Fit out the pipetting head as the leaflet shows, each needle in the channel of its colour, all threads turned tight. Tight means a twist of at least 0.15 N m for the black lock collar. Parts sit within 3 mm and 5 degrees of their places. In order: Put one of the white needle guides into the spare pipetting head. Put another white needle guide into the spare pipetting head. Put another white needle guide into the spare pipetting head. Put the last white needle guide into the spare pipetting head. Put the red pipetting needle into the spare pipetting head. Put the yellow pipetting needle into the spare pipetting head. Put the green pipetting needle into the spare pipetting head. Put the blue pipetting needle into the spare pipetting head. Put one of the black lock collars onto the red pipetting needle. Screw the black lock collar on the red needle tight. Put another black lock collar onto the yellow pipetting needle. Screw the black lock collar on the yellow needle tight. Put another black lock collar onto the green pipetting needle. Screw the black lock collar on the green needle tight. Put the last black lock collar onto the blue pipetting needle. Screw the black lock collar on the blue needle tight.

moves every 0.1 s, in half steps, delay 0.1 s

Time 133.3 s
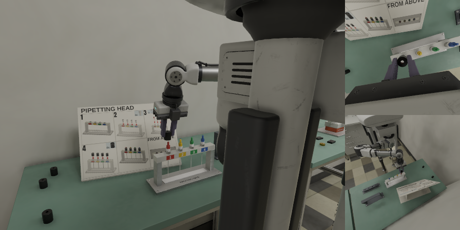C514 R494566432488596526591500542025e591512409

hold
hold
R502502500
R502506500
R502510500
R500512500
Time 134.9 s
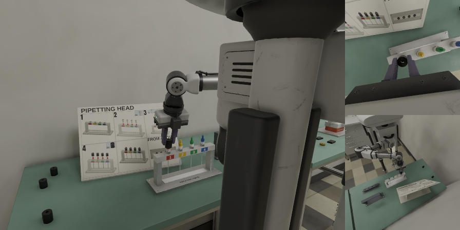C514 R494573432488596526591500542025e592517410

R500510500e502500500
R500512500e502500500
R500512500
R500510500
R500510500
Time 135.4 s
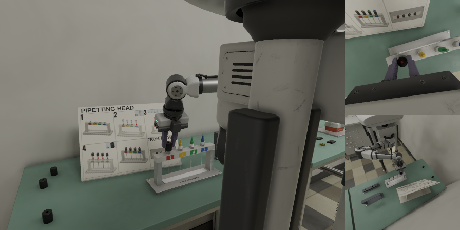C514 R494576432488596526591500542025e592517410

R500512500
R500510500
R500500500
hold
hold
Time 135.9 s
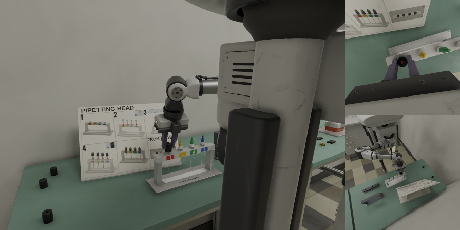C514 R494577432488596527591500542025e592518410

hold
hold
hold
R500500500500500500510
hold
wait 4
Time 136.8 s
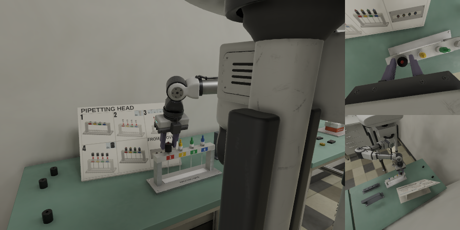C514 R494577432488596526591500542035e592518410

R500500500498496498500
R502502498490486492500
R502504498482474485500
R500506498478462482500
R500506498477454481500
R502504498478442482500e472510523
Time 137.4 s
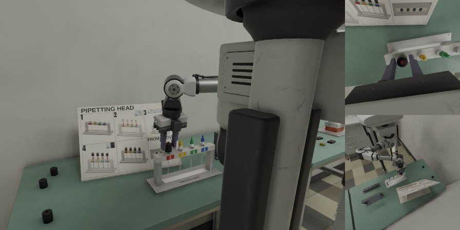C514 R494578431492599515583498556035e589519413

R502502498481446488500
R502502500488468494500
R500502498495488497500
R500500500
hold
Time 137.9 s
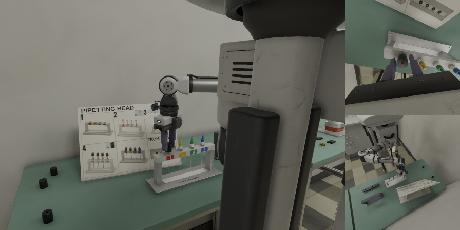C514 R495579431499600500558500581035e584521416

R500500502500502500482
hold
R500500500
hold
hold
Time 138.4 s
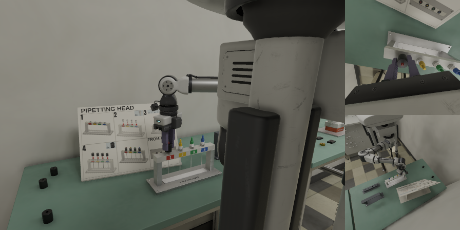C514 R494579431500600500559500581025e584521417

hold
R500500500500518500500e502492498
R500500500500564500500e501476494
R500500500500606500500
R500500500500624500500e498468492
R500500500500626500500e496462491
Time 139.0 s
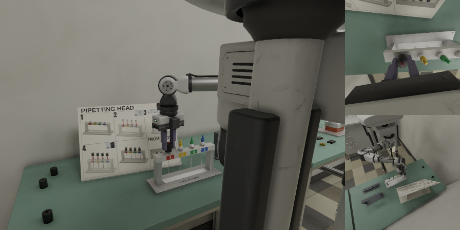C514 R495579431500600500585500552025e584517416

R500500498500626500500
R500500498500626500500e496466491
R500500500500628500500e500492498
R500500500500628500500
R500500498500626500500
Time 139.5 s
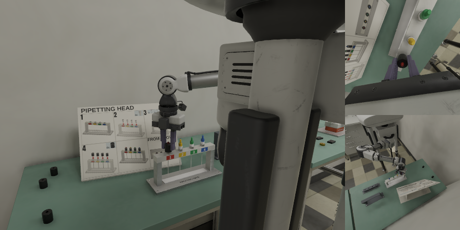C514 R495579431500600500584500446025e583510414

R500500498500626500500e502504502
R500500498500628500500
R500500498500628500500e502508502
R500500498500626500500e502502500
R500500498500626502500
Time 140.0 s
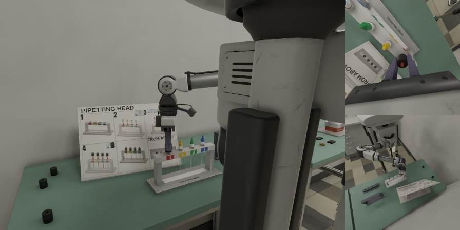C514 R495579431500600500488500401025e583510414

R500500498500628502500e504504499
R500500498500628500500
R500500498498626500500
R500500498498626500500e502506502
R500500498500628500500
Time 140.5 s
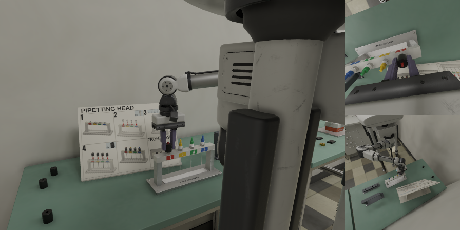C514 R495579431500600500406499467025e583509413

R500500498500616500500
R500500498500584502500e502510502
R500500498500556502500
R500500498498544500500
R500500498498542500500
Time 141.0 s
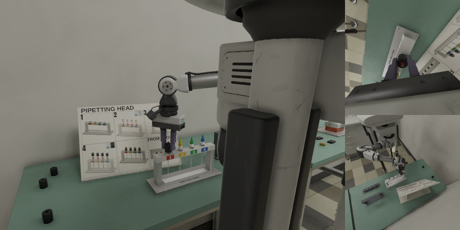C514 R495579431500600500411500546025e583511414

R500500498500542502500
R500500498500536500510
R500500498500520500500
hold
hold
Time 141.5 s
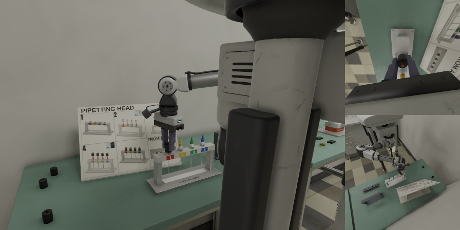C514 R495579431500600500433500574025e583509413

hold
hold
R500500500500482500500
R500500500500436500500
R500500500500394500500e506534509
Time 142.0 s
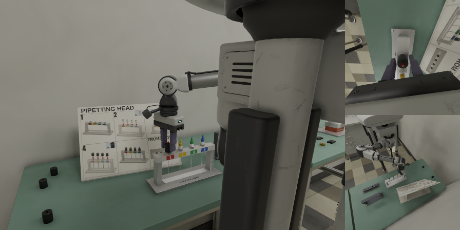C514 R494579431499600500427500568035e583509414

R500500500500376500500
R500500502500374500500e500536510
R500500500500372500500
R500500500500372500500e499526506
R500500500500372500500
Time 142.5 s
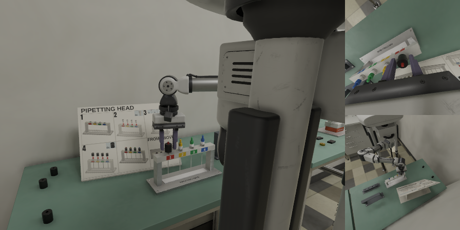C514 R494579431499600499406499467035e584519416

R500500500502374498500e498528509
R500502500502374500500e497528507
R500500500502374500500
R502500500500372500500e497526505
R500500500500372498500
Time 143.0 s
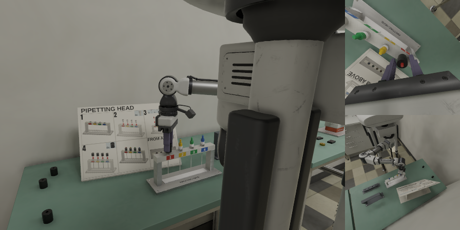C514 R494579431499600500477500403035e584526417

R500500502500372500500e497516503
R500500500502374500500
R500500500502374500500e500518502
R500500500500372500500
R500500500500372500500e498518502
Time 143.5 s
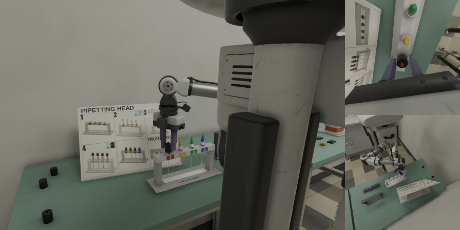C514 R494579431500600500584500446035e584531418

R500500500500374500500
R500500500502374500500e502482498
R500502500502374500500e502480498
R502500500502372500500
R500502500500390500500e500512500
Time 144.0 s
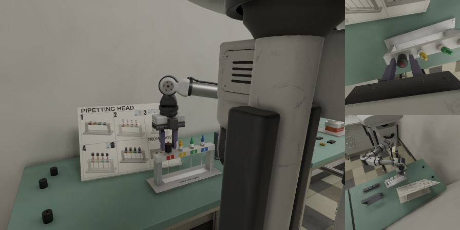C514 R495579431500600501585500552035e584532419

R500502500500438500500
R500498500500480500500
R500496500
hold
R500502500500500500482
hold
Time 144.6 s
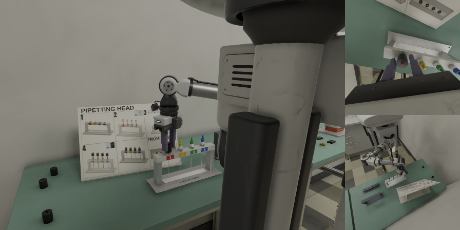C514 R495579431499600500559500581035e584533418

R500500500
hold
hold
hold
R500500500500518500492
